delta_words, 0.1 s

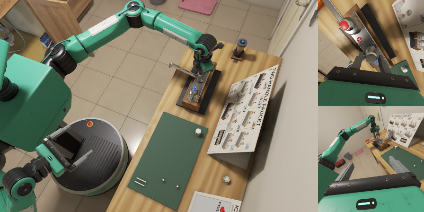R -337 757 248, 61 35 71, 68 23 -69, 110. L 139 987 660, 0 100 0, 37 0 -93, 47. Base. Camera 1937, -7 90 44, 100 7 0

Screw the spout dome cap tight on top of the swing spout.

R right 0 L right 0 tipaway 0 B500500500
